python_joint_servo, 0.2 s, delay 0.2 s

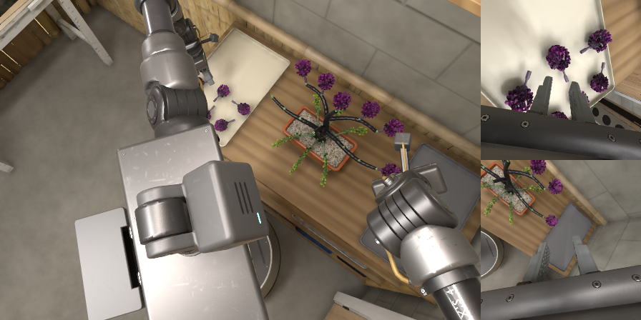R joints 133 10 -102 120 -60 1 114, 479 8 1293, 47 28 -84, 88 -6 48, 36. L joints -32 93 -55 89 12 26 -83, 164 603 840, 22 -40 -89, -3 -91 41, 27. Torso joints 859. Base. Camera 136 -67 1983, 4 28 -96, 96 -27 -4
right.servo_j([2.325, 0.178, -1.775, 2.098, -1.049, 0.025, 1.993])
right.gripper.move(0.036)
left.servo_j([-0.559, 1.624, -0.952, 1.560, 0.205, 0.460, -1.453])
left.gripper.move(0.027)
torso.move(0.859)
base.move(0.000, 0.000, 0.000)

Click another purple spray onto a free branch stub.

left.servo_j([-0.561, 1.600, -0.924, 1.495, 0.093, 0.361, -1.686])
